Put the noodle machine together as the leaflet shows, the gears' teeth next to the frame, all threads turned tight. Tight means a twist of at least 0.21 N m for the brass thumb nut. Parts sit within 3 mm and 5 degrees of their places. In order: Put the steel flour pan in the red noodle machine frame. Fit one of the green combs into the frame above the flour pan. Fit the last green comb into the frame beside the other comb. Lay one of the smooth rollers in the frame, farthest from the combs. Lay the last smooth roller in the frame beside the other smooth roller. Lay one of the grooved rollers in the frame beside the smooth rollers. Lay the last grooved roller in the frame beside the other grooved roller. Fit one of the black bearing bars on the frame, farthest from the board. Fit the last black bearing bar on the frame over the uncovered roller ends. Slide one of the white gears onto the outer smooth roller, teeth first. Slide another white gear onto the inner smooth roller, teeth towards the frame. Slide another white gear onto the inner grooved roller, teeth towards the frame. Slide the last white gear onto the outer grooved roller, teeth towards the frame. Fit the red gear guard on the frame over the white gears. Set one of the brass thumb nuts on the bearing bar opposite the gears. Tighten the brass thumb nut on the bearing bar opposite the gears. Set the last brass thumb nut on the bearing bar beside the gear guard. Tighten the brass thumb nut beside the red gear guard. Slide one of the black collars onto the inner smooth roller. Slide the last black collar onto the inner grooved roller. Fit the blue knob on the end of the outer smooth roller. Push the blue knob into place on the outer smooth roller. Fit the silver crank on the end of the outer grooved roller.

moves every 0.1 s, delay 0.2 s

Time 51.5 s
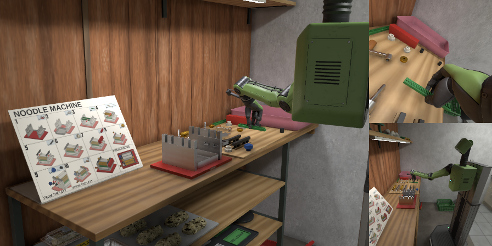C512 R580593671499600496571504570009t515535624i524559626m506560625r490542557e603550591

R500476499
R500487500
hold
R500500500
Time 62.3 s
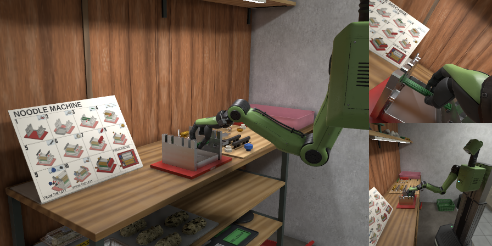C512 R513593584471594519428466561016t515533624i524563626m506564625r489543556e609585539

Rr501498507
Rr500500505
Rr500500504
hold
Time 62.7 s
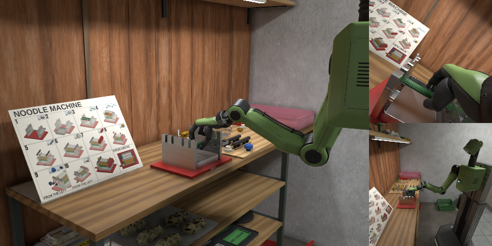C512 R513593584471594519428466561028t514526624i523568626m506569625r490540562e609585539

hold
hold
R502500498t501505500i500493499m500495500
R504501497
Rt500505500i500494500m500495500
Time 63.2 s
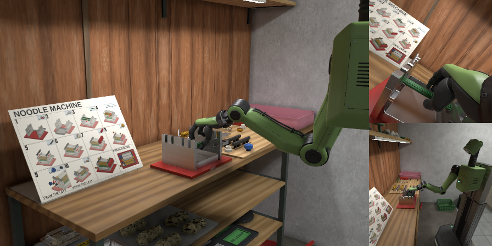C512 R513593584471594519428466561028t514526624i523569626m506569625r490540566e609585539

Rt500504500i501500500m500499500
Rt500504500
Rt500504500i500500499
Rt500504500
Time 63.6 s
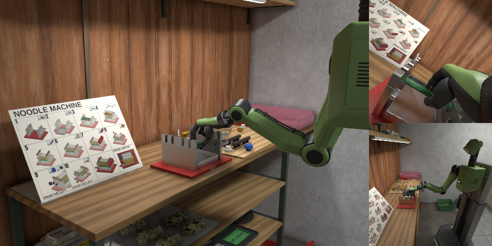C512 R514593583471594519428466561018t515532624i524565626m506565626r490540566e610585539

Rt500504500
Rt500499500i500498500m500498499
Rt500489500i499503500m500503499
Ri499504500
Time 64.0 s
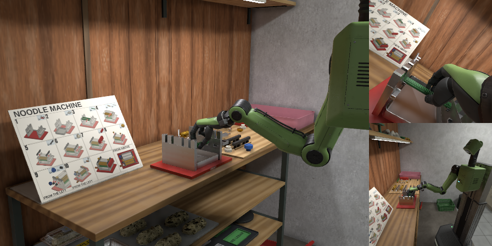C512 R514593583471594519428466561014t515537624i524565625m506566626r490540566e610585538

hold
Ri500501500
hold
hold
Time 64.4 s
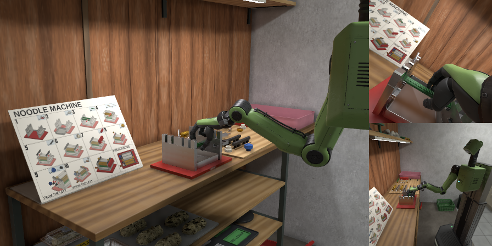C512 R514593583471594519428466561028t515526624i523569625m507569625r490540566e610585538

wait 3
R501499499t500505500i500495500m500496500
R502499498
Rt500505500i500495500m500495500
Rt500504500i500500499m500501500
Rt500504500
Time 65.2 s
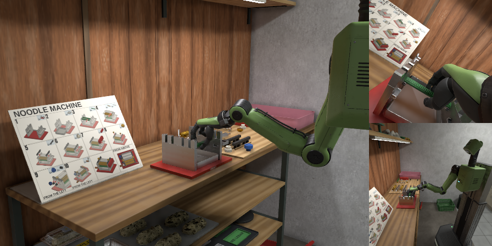C512 R514593583471594519428466561022t515530624i524566626m507567625r490540566e610585538

Rt500504500
Rt500504500i500501500
Rt500504500
Rt500502500i500498500m500496500
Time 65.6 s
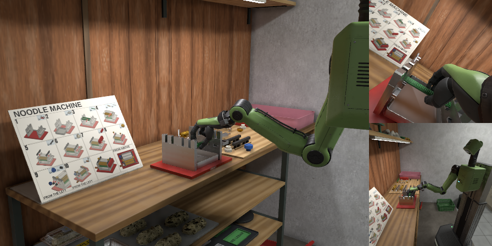C512 R514593583471594519428466561018t515535625i524568625m507568625r490540566e611585538

Rt500489500i500500501m500499500
Ri500500501
Ri500500499m499500499
Ri500500499
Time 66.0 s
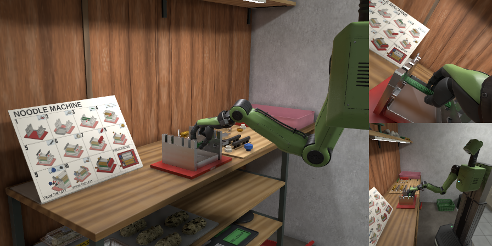C512 R514593583471594519428466561022t515532625i524568626m507568626r490540566e611585538

hold
hold
hold
hold
hold
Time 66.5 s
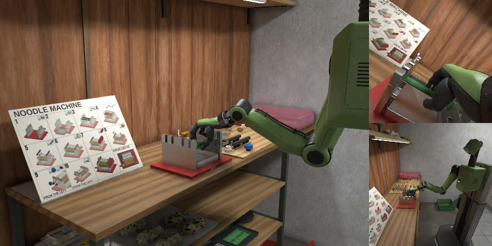C512 R514593583471594519428466561028t515526625i524569625m506569625r490540566e611585538

R501499499t500506500i500496500
R502499498m501500500
Rt500505500i500501500
Rt500505500i500501500
Rt500504500
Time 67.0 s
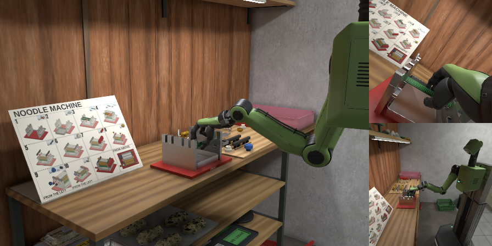C512 R515592582471594519428466561023t515531625i524568626m506569625r490540566e611585538

Rt500504500
Rt500505500
hold
Ri500496500m500496500
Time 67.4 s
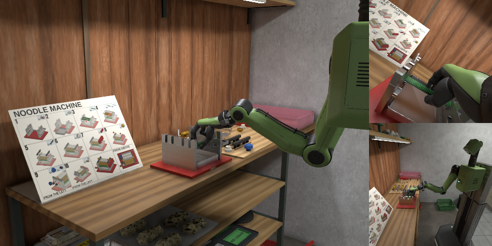C512 R515593582471594519428466561019t516536625i524569626m507570625r490540566e611585538

Rt499487500i499498500m499498500
hold
R501500499i499499499m499498499
Rm500498499
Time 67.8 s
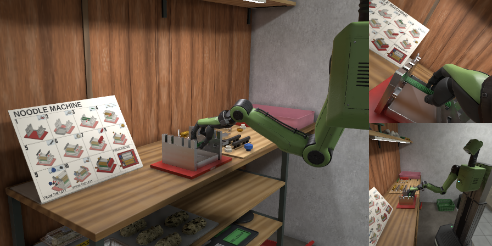C512 R515593582471594519428466561022t515532625i524569626m506569626r490540566e611585538

hold
hold
R500501500
hold
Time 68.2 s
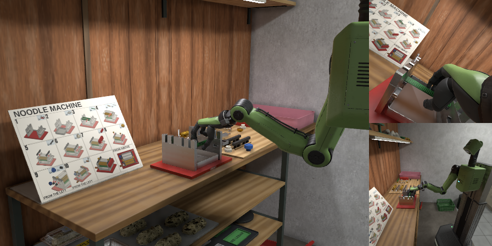C512 R515592582471594519428466561029t514525625i523569625m506569625r490540566e611585538

Ri500498500m500497500
Rm500497500
Rm500497499
hold
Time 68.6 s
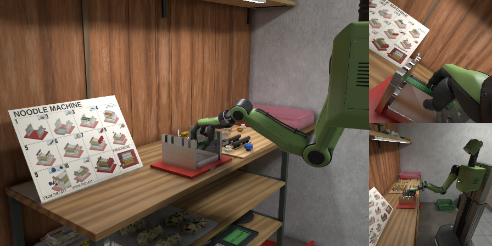C512 R515593582471594519428466561029t514525625i523569625m506569626r490540566e611585538

hold
Ri500498499m500497499
hold
R500501500500500500500
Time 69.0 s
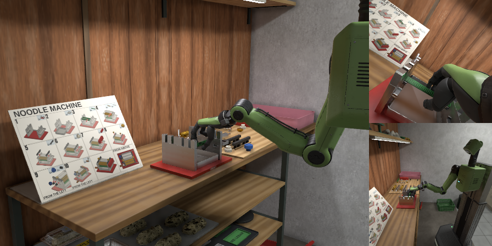C512 R515592582471594519428466561028t514525625i524568626m506569625r490540566e611585538

R500501500501499501500
R499501501501499502500
R499501501501499502500i500499500
R499501501502499502500
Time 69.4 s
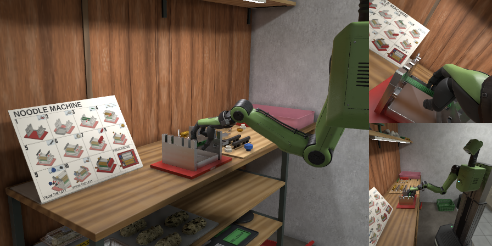C512 R515593582471594519428465560028t514525625i524568625m506568625r490540566e611585538

R499501500502499502500
R499501500502499502500
R499501501502499502500i500501501
R499501501502499502500m500499500
